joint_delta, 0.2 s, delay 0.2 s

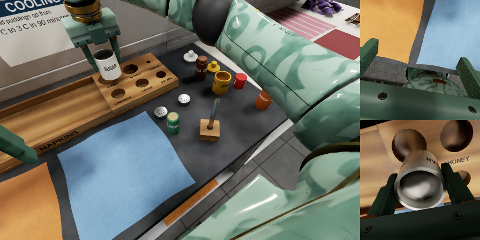R joints 107 13 -76 60 127 -127 91, 650 -98 105, 3 0 -100, 1 -100 0, 58. L joints 138 41 -94 126 155 -109 120, 388 138 181, 0 0 -100, 0 -100 0, 110. Torso joints 186. Base. Head -34 54. Camera 198 -41 387, 48 -33 -81, -57 -82 0

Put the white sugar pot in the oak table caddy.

R486429516378431537421494 B500500500
